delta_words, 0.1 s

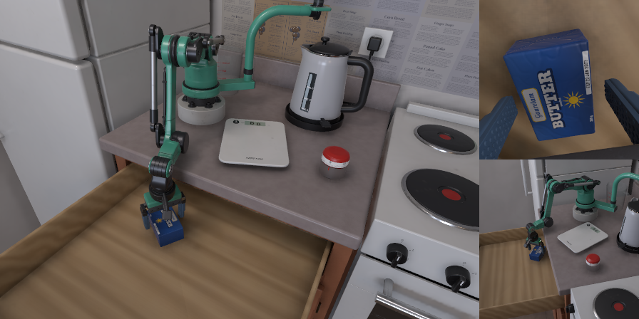R -157 559 526, -8 99 14, -87 0 -50, 76. Camera 610, 3 58 82, 100 -5 0

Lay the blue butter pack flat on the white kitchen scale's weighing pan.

R left 1 down 14 away 3 tipaway 0
